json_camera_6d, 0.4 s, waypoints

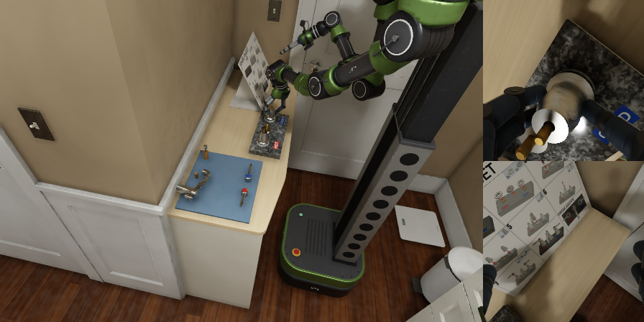R 269 -569 1514, -37 13 92, 85 -34 39, 126, tips 0 -75 146, 12 74 147, -12 74 147. L 154 -254 1532, -33 71 62, 90 5 42, 32, tips 0 25 145, 12 -24 146, -12 -25 146. Base. Camera 988, 5 -70 -71
{"right": {"position": [0.269, -0.569, 1.514], "rotation": [-0.369, -0.930, -0.014, 0.853, -0.344, 0.393], "gripper": 0.126, "thumb": [0.000, -0.075, 0.146], "index": [0.012, 0.074, 0.147], "middle": [-0.012, 0.074, 0.147]}, "left": {"position": [0.154, -0.254, 1.532], "rotation": [-0.271, -0.701, 0.660, 0.904, 0.049, 0.424], "gripper": 0.032, "thumb": [0.000, 0.025, 0.145], "index": [0.012, -0.024, 0.146], "middle": [-0.012, -0.025, 0.146]}, "base": [0.000, 0.000, 0.000]}

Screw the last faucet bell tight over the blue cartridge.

{"right": {"position": [0.268, -0.569, 1.514], "rotation": [-0.369, -0.929, -0.015, 0.853, -0.345, 0.392], "gripper": 0.126, "thumb": [0.000, -0.075, 0.146], "index": [0.012, 0.074, 0.147], "middle": [-0.012, 0.074, 0.147]}, "left": {"position": [0.153, -0.252, 1.530], "rotation": [0.717, -0.474, 0.512, 0.652, 0.717, -0.248], "gripper": 0.017, "thumb": [0.000, 0.012, 0.140], "index": [0.012, -0.016, 0.143], "middle": [-0.012, -0.016, 0.144]}, "base": [0.000, 0.000, 0.000]}
